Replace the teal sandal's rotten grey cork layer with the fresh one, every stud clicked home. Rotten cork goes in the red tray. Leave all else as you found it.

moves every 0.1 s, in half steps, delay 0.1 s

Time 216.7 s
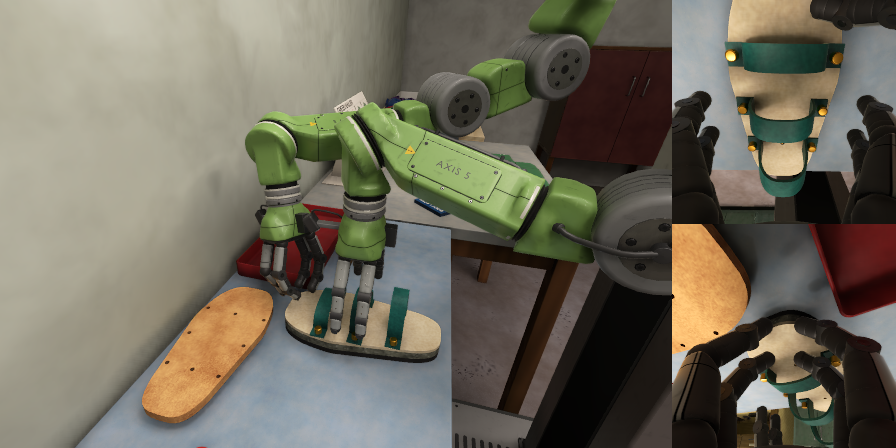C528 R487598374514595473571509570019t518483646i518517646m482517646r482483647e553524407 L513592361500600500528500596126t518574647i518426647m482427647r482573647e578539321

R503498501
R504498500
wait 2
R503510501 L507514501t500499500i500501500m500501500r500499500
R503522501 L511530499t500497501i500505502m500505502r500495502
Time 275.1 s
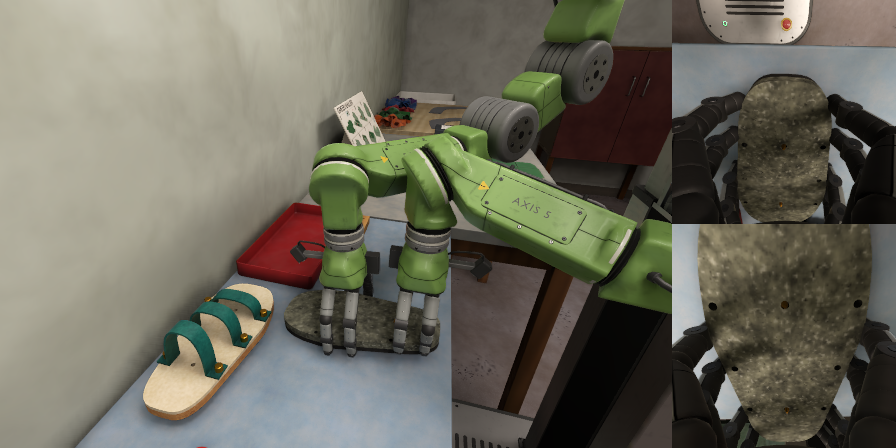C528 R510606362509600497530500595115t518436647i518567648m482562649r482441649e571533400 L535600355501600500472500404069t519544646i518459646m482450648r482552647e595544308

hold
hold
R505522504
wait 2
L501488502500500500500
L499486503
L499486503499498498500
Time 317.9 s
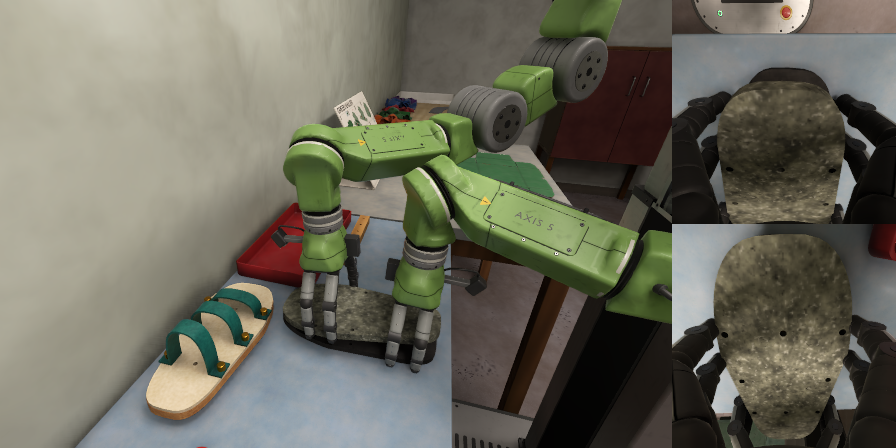C528 R503600364511599497530500595110t518437647i518563647m482565647r482435647e565529399 L533606354497600502470501405091t519554646i518447647m482447646r482556647e597545307

Ri501449497m501452499r501548499 Lt500497500i500505500
Ri501449497m501452499r501548499 Lt500497500i500505500
Ri501449497m501452499r501548499 Lt500497500i500505500
Ri501449497m501452499r501548499 L503500501t500497500i500505500
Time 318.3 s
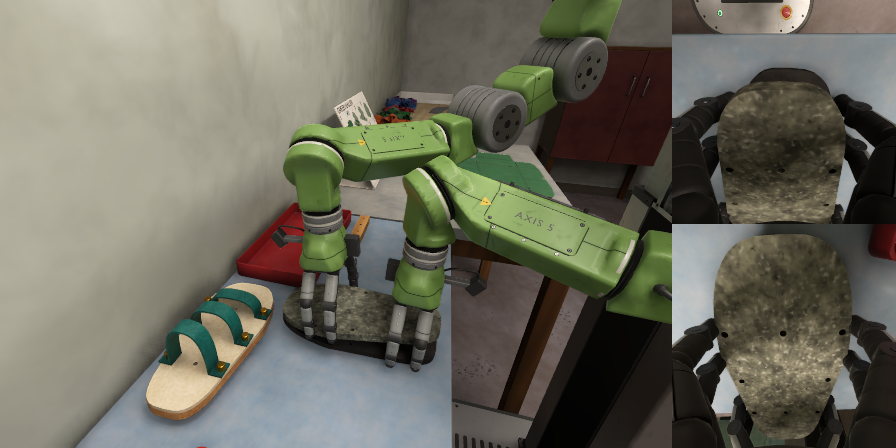C528 R503600364511599497530500595110t518437647i518563647m482565647r482435647e565529399 L533606354497600502470500405081t519551646i518453646m482447646r482557647e597545307

Ri501449497m501452499r501548499 L503504501i500505500
Ri501449497m501452499r501548499 L503508501t500501500i500502500m500503500r500499500
R503498501499500498500i501449497m501452499r501548499 L502510499t500489500i500517499m500520500r500481501
R500496500498500496500i501449497m501452499r501548499 L502512499t500477498i500533494m500536496r500464498
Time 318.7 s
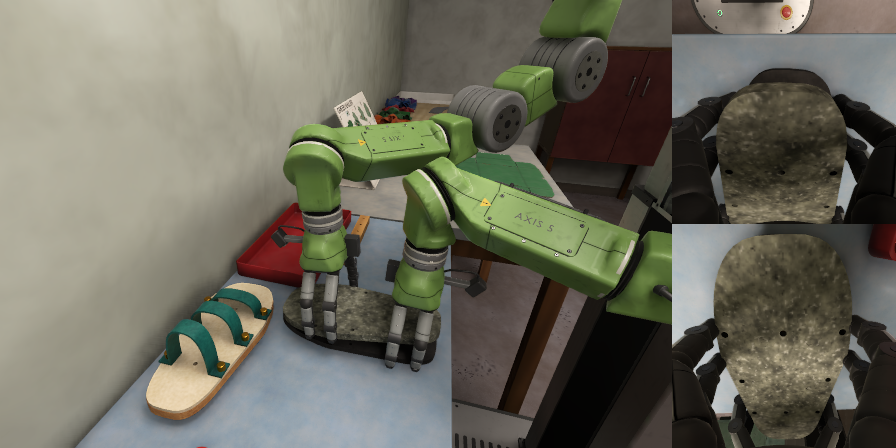C528 R503600364511599497530500595110t518437647i518563647m482565647r482435647e565529399 L533607355497600502470501405078t519550646i518456646m482448646r482557647e597545307

R500496500498500492500i501449497m501452499r501548499 L502514499t500468495i500544488m500545491r500453493
R500498500497500490500i501449497m501452499r501549499
R498498501497500490500i501449497m501453499r501549499 Lm500543491r500455493
R499496503497500490500i501449497m501453499r501548499
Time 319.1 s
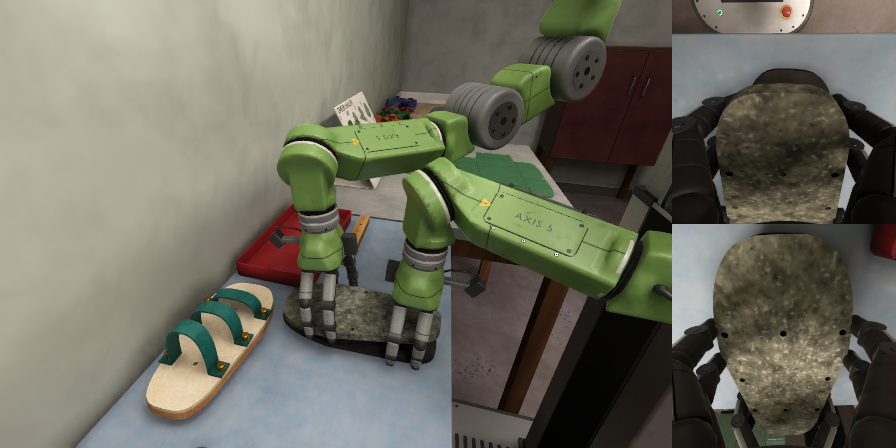C528 R503600364516599495530500595110t518437647i518563647m482565648r482435647e562527399 L533607355497600501470500405068t519546646i518461645m482454646r482552647e596546307

R501494502498500492500i501449497m501453499r501549499 Lt499473496i500538489
R501494502499500494500i501449497m501453499r501549499
R500494500497500495500i501449497m501453499r501549499
Ri501449497m501453499r501548499
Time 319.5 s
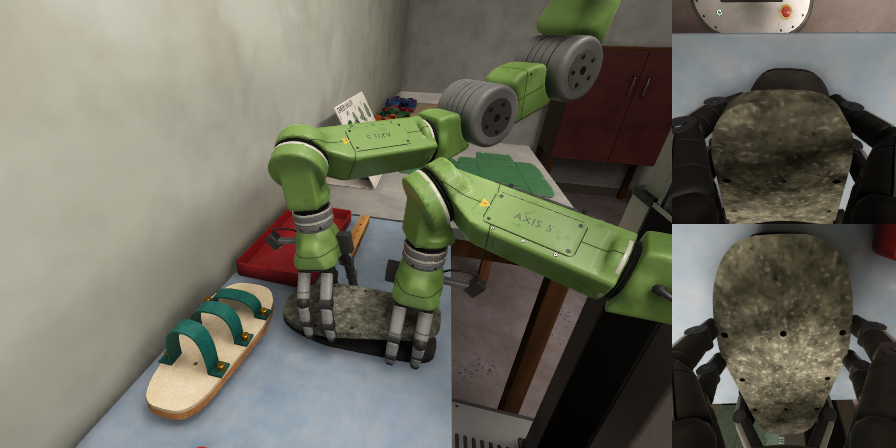C528 R503599365520598494530500595110t518437647i518563647m482565647r482435647e560526399 L533607355497600501470500405067t518545646i518462645m482455647r482551647e596546307

Ri501449497m501453499r501548499
Ri501449497m501453499r501548499
Ri501449497m501453499r501548499
Ri501448497m501453499r501548499
R503494501502500504500i501448497m501453499r501548499
R504490500505500509500i501448497m501453499r501548499
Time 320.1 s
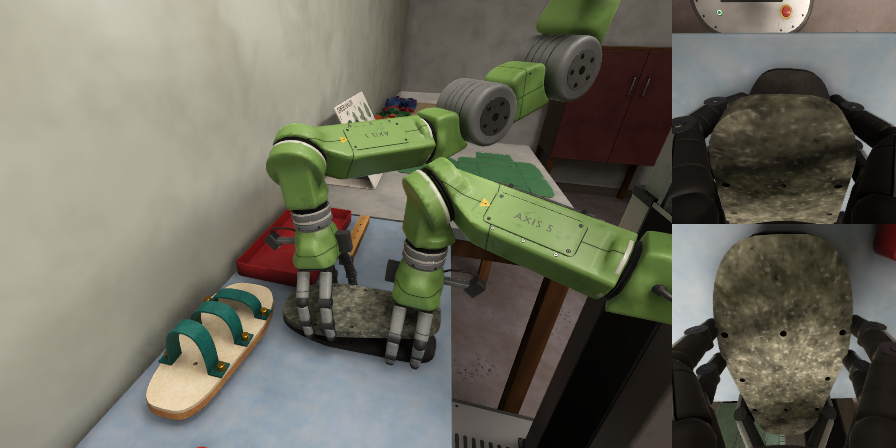C528 R503599365519598494530500595110t518437647i518563647m482565647r482435647e561526399 L533607355497600501470500405067t518545646i518462645m482455647r482551647e596546307

R504488500504500512500i501449497m501453499r501548499
R503486501503500510500i501449497m501453499r501549499
R501484502503500510500i501449497m501453499r501548499
R500484500503500510500i501449497m501453499r501548499
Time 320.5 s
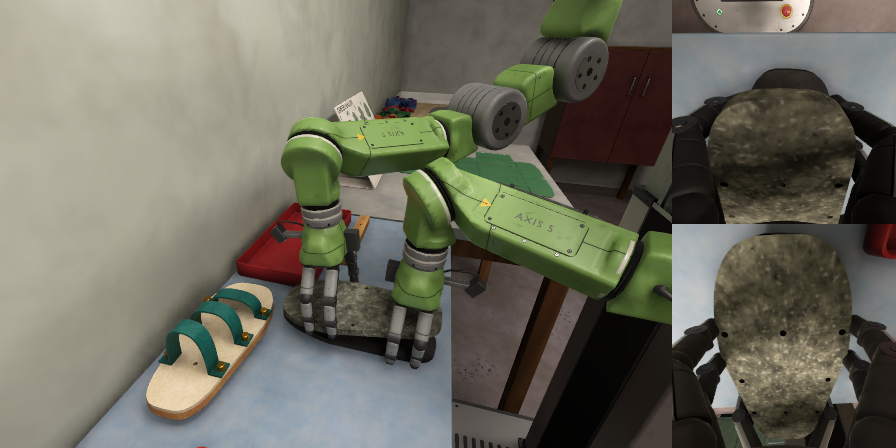C528 R503597365511599497530500595110t518437647i518563647m482565647r482435647e566528399 L533607355496600502470500405066t518545646i518463645m482456646r482551647e596546307

R498486501502500508500i501449497m501453499r501548499
R496494502503500505500i501449497m501453499r501548499
R498496501i501449497m501453499r501549499
Ri501449497m501453499r501549499
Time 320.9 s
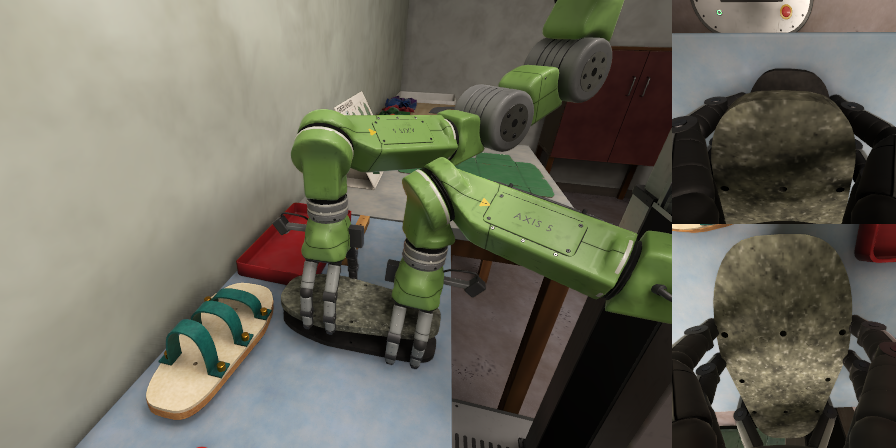C528 R502595365506600499530499595110t518437647i518563647m482565647r482435647e568528400 L533607355497600501470500405066t518545646i518463645m482456646r482551647e596546307

Ri501449497m501453499r501548499
Ri501449497m501453499r501548499
Ri501449497m501453499r501548499
Ri501449497m501453499r501549499
R498500501i501448497m501453499r501549499
Ri501448497m501453499r501548499
Ri501448497m502453499r501548499
R500500500i501449497m502453499r502548499
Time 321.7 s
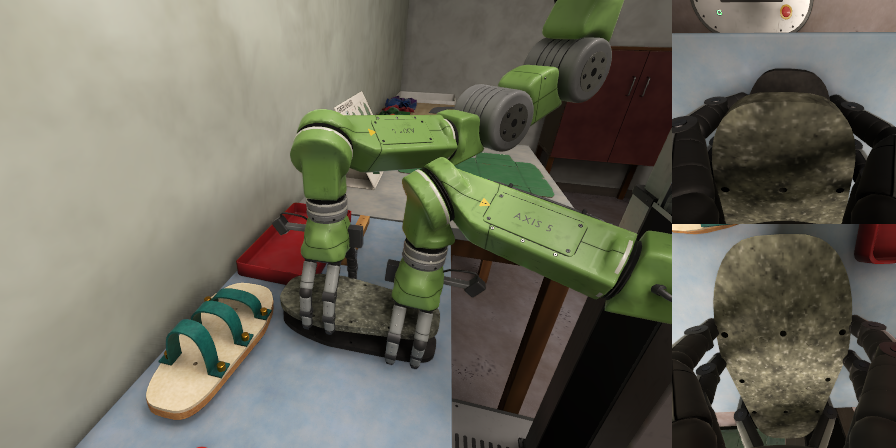C528 R502595365506600499530499595110t518437647i518563647m482565647r482435647e567528399 L533607355497600501470500405066t518545646i518463645m482456646r482551647e596546307

Ri501449497m502453499r502548499
Ri501448497m502453499r502548499
Ri501448497m502453499r502548499 L504512498t500486499i500519497m500521498r500478499
Ri501448497m502453499r502548499 L504510498t500501500i500501500m500500501r500500501
Ri501448497m502453499r502548499 L504506498i500499500m500499500r500501500
Ri502448497m502453499r502548499 L504502498t500501500i500499500m500499500r500501500
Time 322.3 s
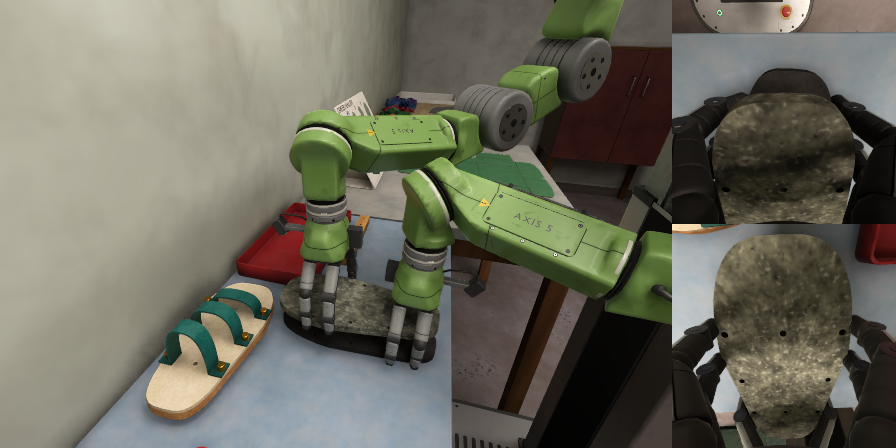C528 R502596365506600499530499595110t518437647i518563647m482565647r482435647e567528399 L533607355497600501470500405071t518548646i518460645m482453647r482553647e596546307

Ri502448497m502453499r502548499 L502500499i500499500m500499500r500501500
R501498502i502448497m502453499r502548499 L502496499t500501500i500499500m500499500r500501500
R499498503498500501500i502448497m502453499r502548499 L503494501t500507500i500488501m500493500r500507500
R496498502499500503500i502448497m502453499r502548499 L503492501t500514501i500478501m500486500r500514500
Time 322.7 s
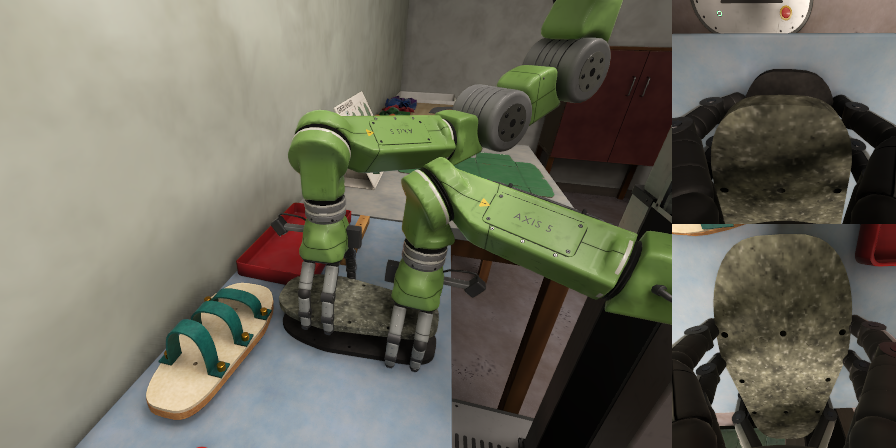C528 R501595365506600498530500595110t518437647i518563647m482565647r482435647e567528400 L533607354497600501470500405079t518551646i518456646m482450647r482557647e596546307

R496496502i502448497m502453499r502548499 L505486502t500516500i500476500m500482499r500517499
R496494502i502448497m502453499r502548499 L510476501t500515500i500480500m500483500r500513500
R497494504i502448497m502453499r502548499 L512466501t500509501i500487500m500487500r500506500
R499494503i502448497m502453499r502548499 L511460499m500494500
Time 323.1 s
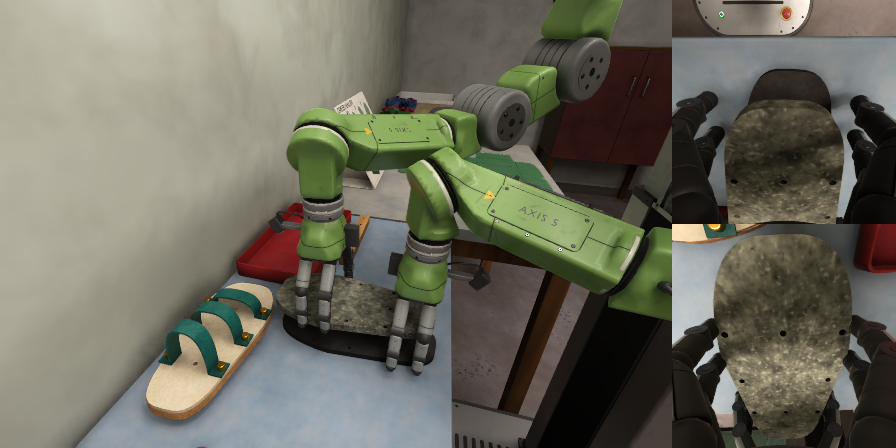C528 R500595365505600499530500595110t518437647i518563647m482565647r482435647e567528400 L535602354497600502470500405126t518571647i518428646m482428647r482575646e597544306

R499486503t499530501i502448497m502453499r502548499 L509450500t500504500r500499500
R500476504i502448497m502453499r502548499 L506436499t500502499
R502474520501506502500i502448497m502453499r502548499 L498430501
R501482543501514502500i502448497m502453499r502548499 L488432504498500496500
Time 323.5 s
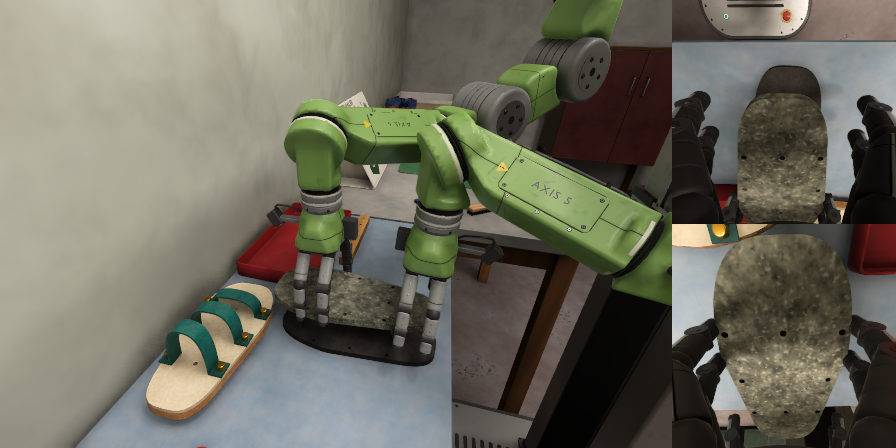C528 R500591367504600499532500595110t518436647i518563647m482565647r482435647e567527400 L535589354496600502470501405126t518574646i518426647m482426647r482574646e596542306

R500492566502520499500i502448497m502453499r502548499 L481446508497500495500
R498494588502526499500i502448497m502453499r502548499 L473464510497500495500
R497492599502530499500i502448497m502453499r502548499 L478480510
R497492604501532497500i502448497m502453499r502548499
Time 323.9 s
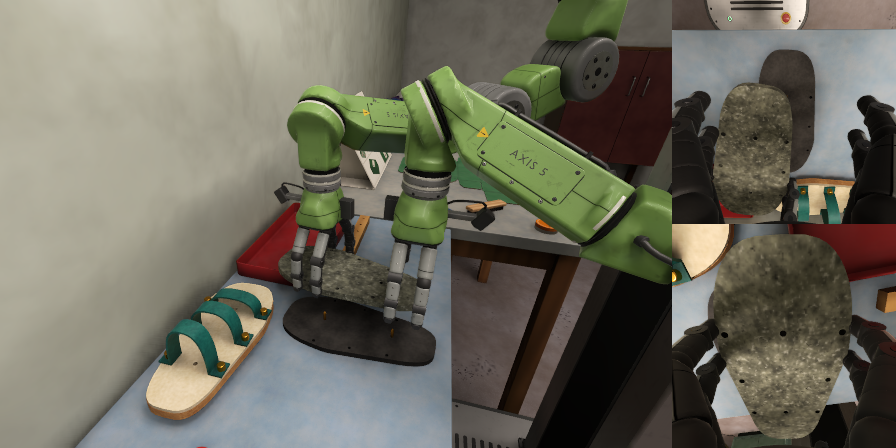C528 R499589384504600499549499587110t518436647i518563647m482565647r482435647e570528407 L530580356500600500470500405126t518574646i518426647m482426647r482574646e590540312

R494492603501536497500i502448497m502453499r502548499
R493492600502542499500i502448497m502453499r502548499
R491496592502548499500i502448497m502453499r502548499 L502500499
R487500580502552499500i502448497m502453499r502548499
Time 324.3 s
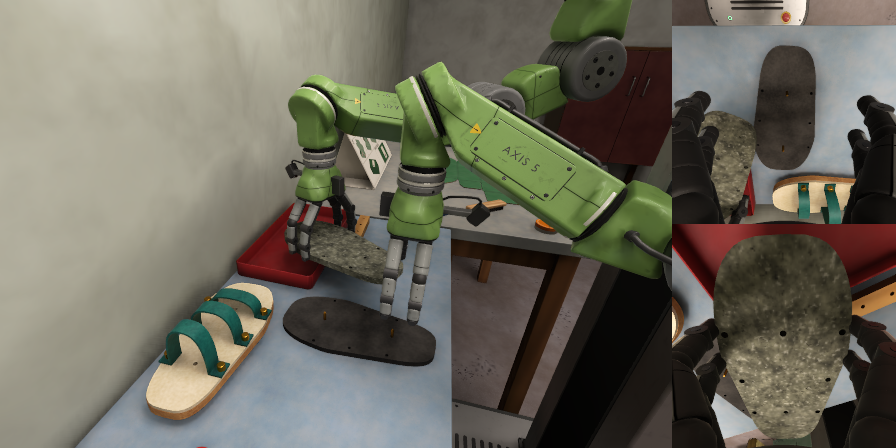C528 R497588406505600497574498568110t518436647i518563647m482565647r482435647e571529415 L530580356500600500470500405126t518574646i518426647m482426647r482574646e590540313

R484502568503552501500i501448497m502453499r502548499
R483502561501552502500i501448497m502453499r502548499
R483502557501552502500i501448497m502453499r502548499
R484502554501552502500i501448497m502453499r502548499
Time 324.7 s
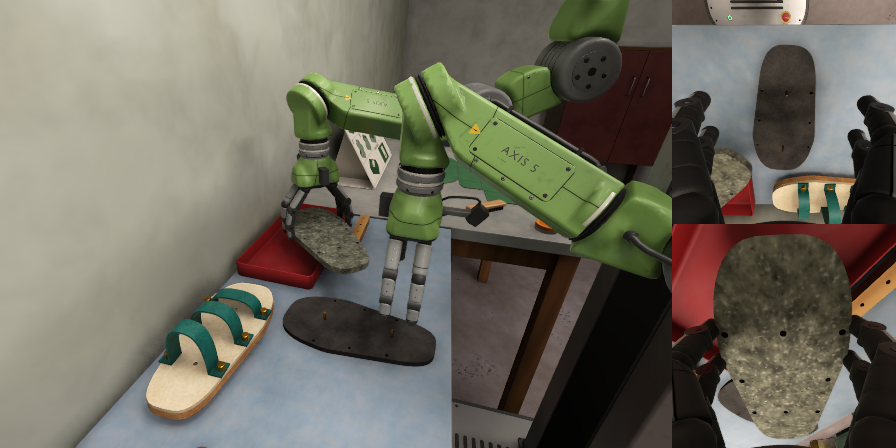C528 R493589420503600496594499533110t518436647i518563647m482565647r482435647e568530419 L530580356500600500470500405126t518574646i518426647m482426647r482574646e590540313

R484502554501550502500i501448497m502453499r502548499
R485502556498550501500i501448497m501453499r501548499
R486500553499550503500i501448497m501453499r501548499
R486502549501548502500i501448497m501453499r501548499
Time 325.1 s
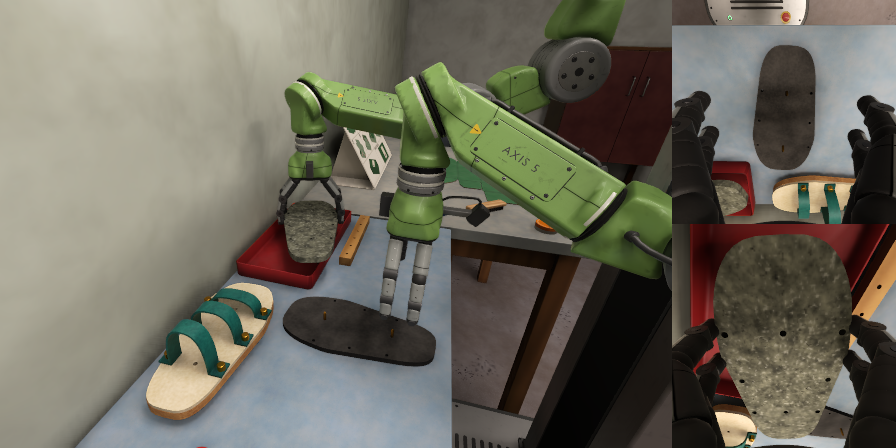C528 R489590432500600495600499495110t518436647i518563647m482565647r482435647e565530423 L530580356500600500470500405126t518574646i518426647m482426647r482574646e590540313

R487502543500540500500i501448497m501453499r501548499
R490500533500530500500i501448497m501453499r501548499
R494498519501520502500i501448497m501453499r501548499
Ri501448497m501453499r501548499
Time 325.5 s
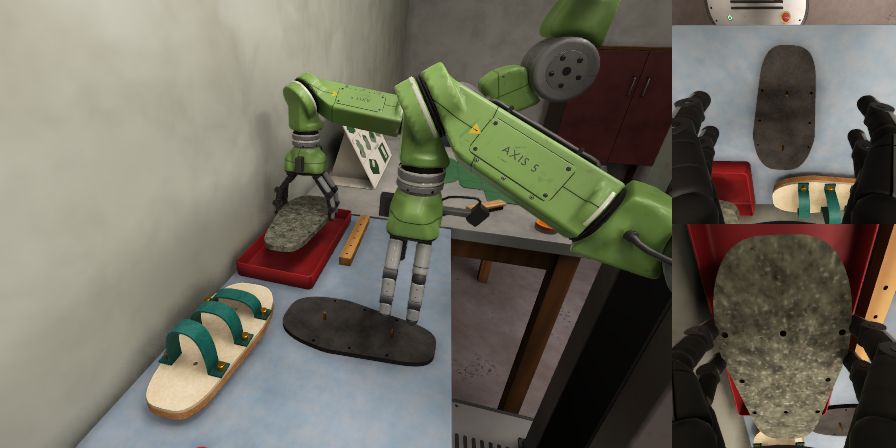C528 R487591440499600495596499471110t518436647i518563647m482565647r482435647e563530426 L530580356500600500470500405126t518574646i518426647m482426647r482574646e590540312

Ri501448497m501453499r501548499
Ri501448497m501453499r501548499
Ri501448497m501453499r501548499
Ri501448497m501453499r501548499
Ri501448497m501453499r501548499
Ri501448497m501453499r501548499
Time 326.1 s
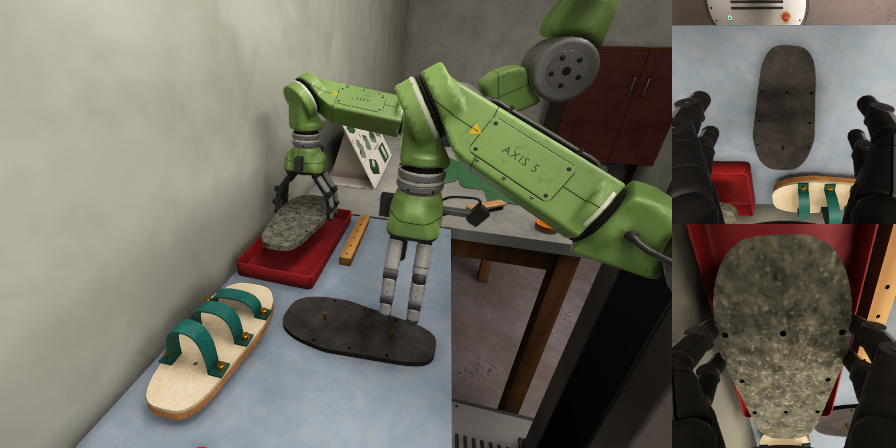C528 R486591440499600495596500471110t518436647i518563647m482565647r482435647e563530426 L530580356500600500470500405126t518574646i518426647m482426647r482574646e590540313

R504496498i501448497m501453499r501548499
Ri501448497m501453499r501548499
Ri501448497m501453499r501548499
Ri501448497m501453499r501548499
R503500501i501448497m501453499r501548499 L497498499500498500500i500501500
R503514501i501448497m501453499r501548499 L481494499500490500500
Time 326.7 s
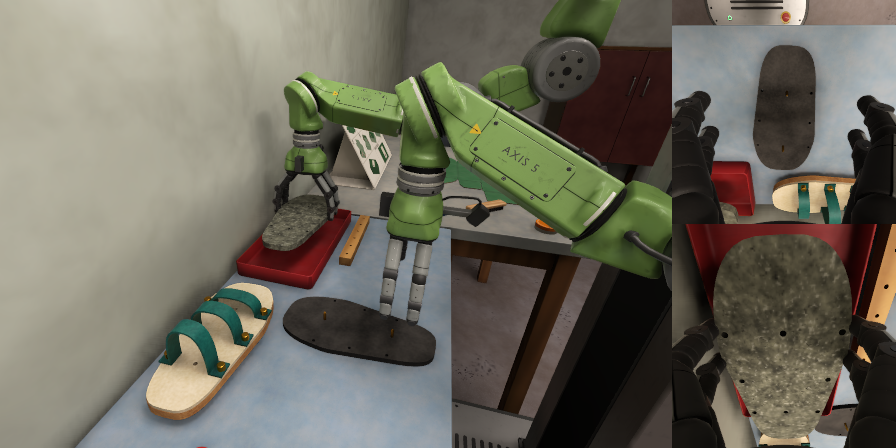C528 R487591439499600496596500471110t518436647i518563647m482565647r482435647e563530426 L530580356500600500470500404126t518574646i518426647m482426647r482574646e590540313

R502530499i501448497m501453499r501548499 L461490499500478500500
R500540500i501448497m501453499r501548499 L435486497500466500500
R500544500i501448497m501453499r501548499 L414482497500456500500
R503540501i501448497m501453499r501548499 L402480496500450500500
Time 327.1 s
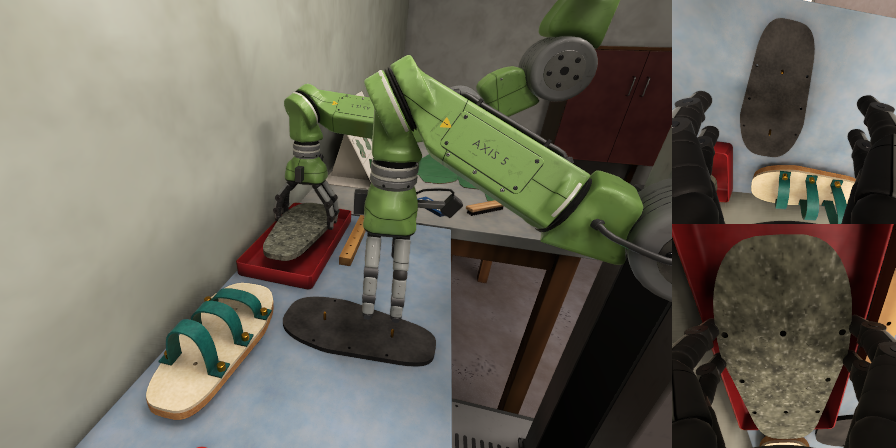C528 R487599440499600495596500471110t518436647i518563647m482565647r482435647e563533426 L516578355501600500494500400126t518574646i518427647m482426647r482574646e580538320

R502532499i501448497m501453499r501548499 L400480495501446502500
R502526499501500502500i501448497m501453499r501548499 L404482495499446503500
R502520499503500501500t499523502i501460501m501465502r501537502 L410488494499446503500
Rt500508501i500487502m500488502r500512502 L415494494499444503500
